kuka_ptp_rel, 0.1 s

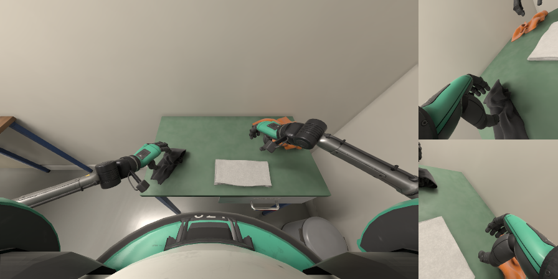R joints 10 64 -32 126 39 -50 27, 413 -198 949, 8 3 -100, 90 42 9, 46, tips 15 16 124, 21 77 125, 4 78 125, -13 78 122, -28 80 109. L joints -2 73 -43 123 -5 -20 61, 368 199 882, 27 -14 -95, -82 48 -30, 59, tips 15 -10 124, 21 -84 125, 4 -84 125, -13 -85 121, -28 -88 109. Torso joints 371. Base. Head 0 53. Camera 84 0 1420, 59 0 -81, 0 -100 0

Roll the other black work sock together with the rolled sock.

R: PTP_REL {A1 0.03, A2 -0.05, A3 -0.02, A4 0.01, A5 -0.03, A6 -0.06, A7 0.00}
R: GRIP(46.2)
L: PTP_REL {A1 6.83, A2 -2.39, A3 -3.38, A4 -1.17, A5 9.73, A6 -5.56, A7 -7.35}
L: GRIP(65.8)
